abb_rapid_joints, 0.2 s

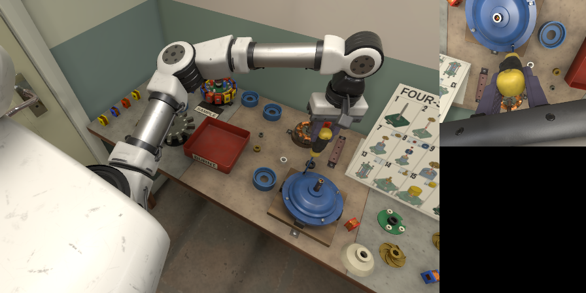R joints -17 109 79 90 70 101 74, 688 -265 1029, -1 1 -100, -49 87 1, 30. Torso joints 573. Base. Camera 199 -266 1499, 54 34 -77, 53 -85 -1
MoveAbsJ [-17.3,109.1,79.4,89.8,70.3,100.6,74.2], vmax, fine, tool0;
g_MoveTo 29.9;
Set_torso [572.8];
Set_base [0.0,0.0,0.0];

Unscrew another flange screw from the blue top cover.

MoveAbsJ [-17.7,110.6,81.1,90.2,69.0,98.9,44.3], vmax, fine, tool0;
g_MoveTo 20.3;
Set_torso [571.7];
Set_base [0.0,0.1,0.0];
